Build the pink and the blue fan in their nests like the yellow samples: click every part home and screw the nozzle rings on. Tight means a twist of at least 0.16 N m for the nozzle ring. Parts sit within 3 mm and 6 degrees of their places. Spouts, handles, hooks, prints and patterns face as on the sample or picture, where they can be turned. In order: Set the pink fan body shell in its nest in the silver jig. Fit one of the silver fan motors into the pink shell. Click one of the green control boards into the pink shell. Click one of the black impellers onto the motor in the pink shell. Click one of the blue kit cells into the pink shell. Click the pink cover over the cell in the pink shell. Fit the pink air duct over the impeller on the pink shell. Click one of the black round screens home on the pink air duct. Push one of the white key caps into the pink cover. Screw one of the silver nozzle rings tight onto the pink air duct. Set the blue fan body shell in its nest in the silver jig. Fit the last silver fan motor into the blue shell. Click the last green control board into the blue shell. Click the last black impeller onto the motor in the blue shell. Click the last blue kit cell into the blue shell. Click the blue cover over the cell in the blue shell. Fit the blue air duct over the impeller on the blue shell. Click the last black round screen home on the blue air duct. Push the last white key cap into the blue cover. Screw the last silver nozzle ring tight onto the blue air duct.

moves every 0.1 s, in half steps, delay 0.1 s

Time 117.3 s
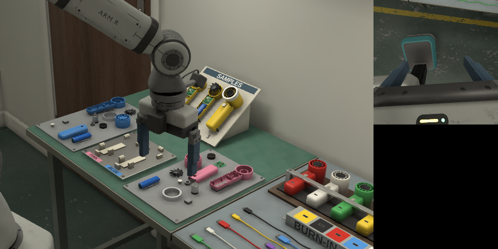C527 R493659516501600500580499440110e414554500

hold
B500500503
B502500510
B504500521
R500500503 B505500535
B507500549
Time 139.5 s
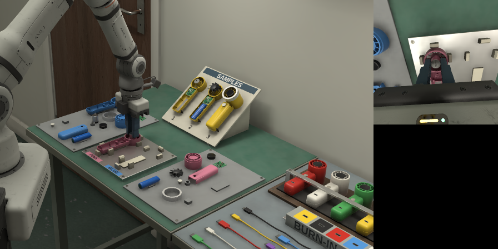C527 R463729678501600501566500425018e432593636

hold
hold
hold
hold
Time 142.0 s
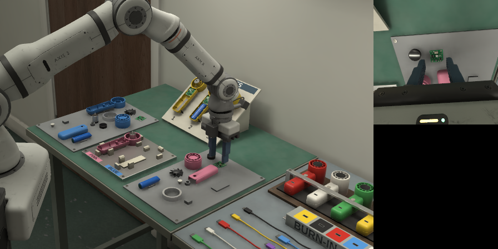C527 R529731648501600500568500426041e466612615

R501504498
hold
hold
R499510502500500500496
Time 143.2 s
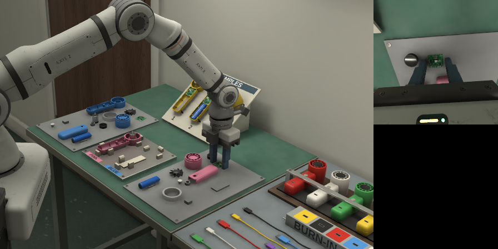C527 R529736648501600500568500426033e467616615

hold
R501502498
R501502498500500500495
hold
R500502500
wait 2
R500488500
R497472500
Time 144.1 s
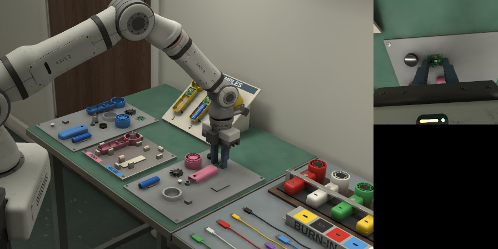C527 R529736648501600500568500426028e467616615

R484458506
R463454511
R437454520499500502500
R414456525
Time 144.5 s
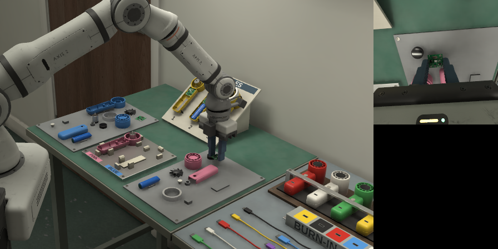C527 R526729649501600500568500426028e464609615

R402462529
R396468530
R393474531
R393478531
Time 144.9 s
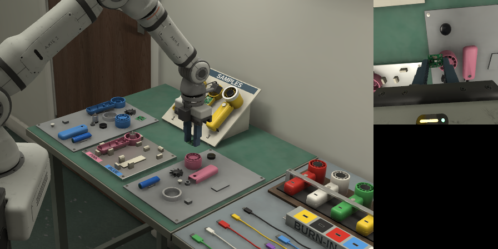C527 R509722654501600500568499426028e452595618

R393484531
R392488532
R392494532
R394500533
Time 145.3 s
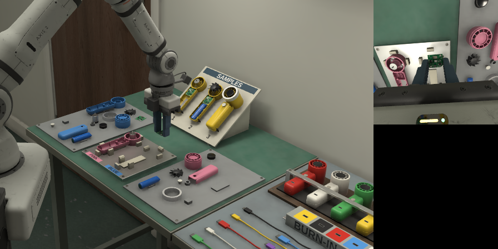C527 R483717662501600500568500426028e440586623

R395512532
R402522529500502500500
R424534522
R449540513
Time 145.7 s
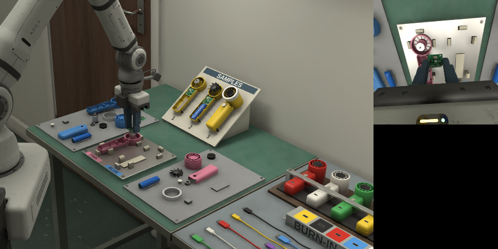C527 R461719669501600500567499426028e429583629

R477536506
R492522501
R499510502
R500502500
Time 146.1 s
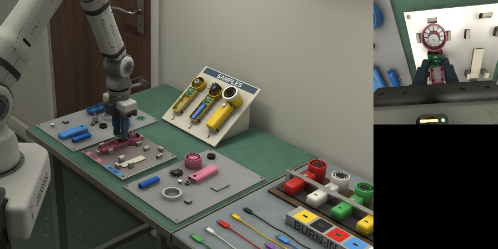C527 R454727671501600500567500426028e428587634

hold
hold
hold
R502508501
R502514501500502500500
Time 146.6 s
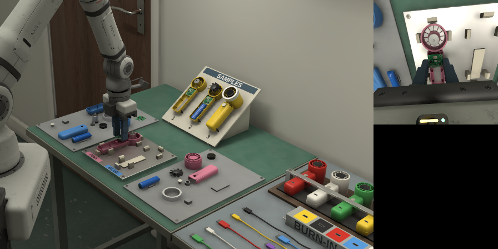C527 R454727671501600500567500426028e428587634

R500514500
R500510500500502500510
R498506499500500500504
hold
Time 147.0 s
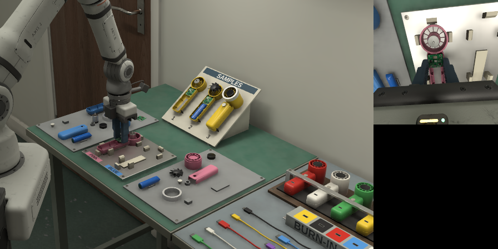C527 R454730671501600500566500425029e429589635

hold
hold
hold
R501498498500500500490
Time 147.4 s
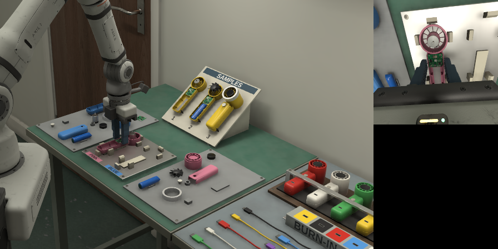C527 R454730671501600500566500425033e429589635

R501498498500500500490
R500500500500500500490
R503504495500502500476
hold
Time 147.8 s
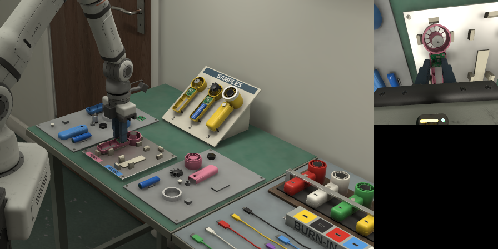C527 R454729672501600501566500425021e429589635

R510504490498500499500
hold
hold
R515516481
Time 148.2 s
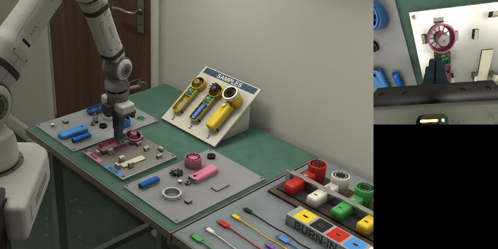C527 R452728673499600503566503425001e428588635

R515522481
R517526480
R518530478
R518532478
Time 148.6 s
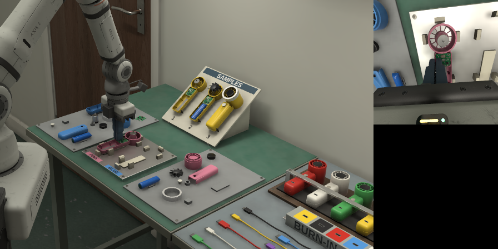C527 R452730673499600503566503425001e429589635

R520536478
R520534478
R506502499500500500500
hold
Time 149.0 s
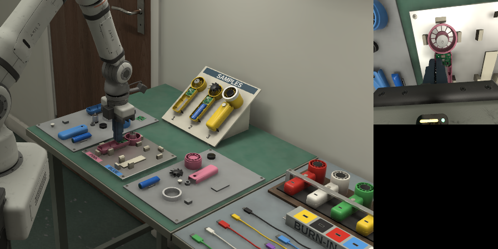C527 R452730674499600504566504425001e429590636

R506504499
hold
hold
R506502499
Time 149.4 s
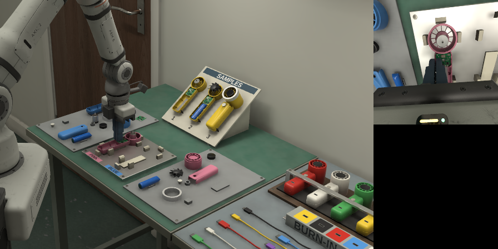C527 R452730674498600504566504425001e429590636

R506492499497500498500
R507482497493500495500
R519478487
R536480474498498496540
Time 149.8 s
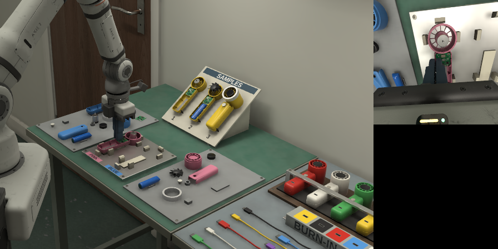C527 R452729674499600501566502425001e428589636

R562484450500498497540
R584494432500498497540
R597506421498500496523
R606516418
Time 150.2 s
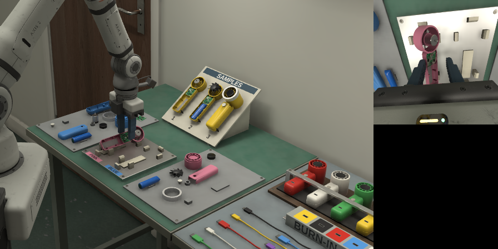C527 R461723666498600502567503426051e432585628

R607530421
R499500504498500499500
hold
R504502498
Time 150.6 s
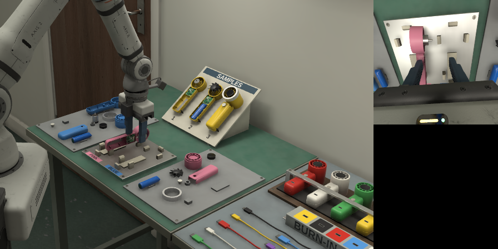C527 R466722661496600504567505426052e435584624

hold
hold
hold
hold
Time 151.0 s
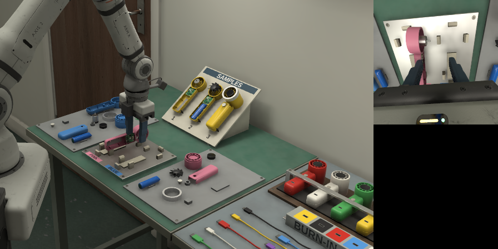C527 R467722661497600504567505426052e435584624

R499504502496502495500
R499504502495502494500
R497506500
R495506497497500498500
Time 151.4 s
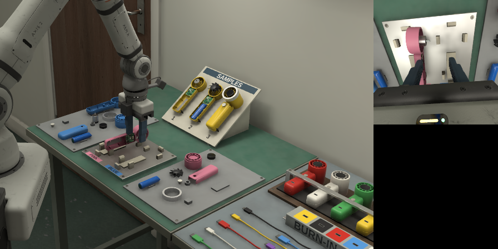C527 R467721661499600502567502425052e434584625

R493506495
R490506493
hold
R493506493
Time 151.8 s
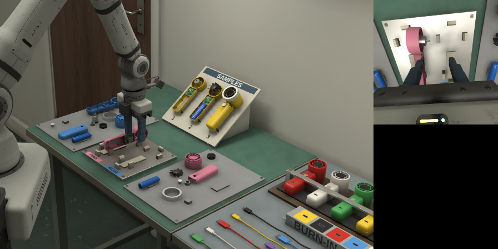C527 R466721661500600501566501425052e433583625

hold
hold
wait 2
R497504500
R496502502
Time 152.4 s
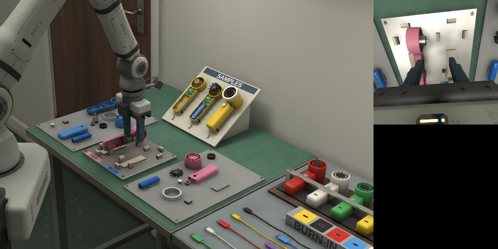C527 R465721660500600501566501425052e433583625

R495502504498500499500
R494500505
R494498505
hold
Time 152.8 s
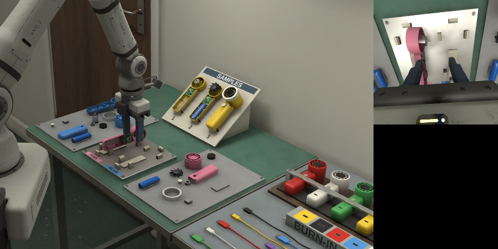C527 R464721661501600501566500425052e432583625

hold
hold
hold
R490500510504498508494
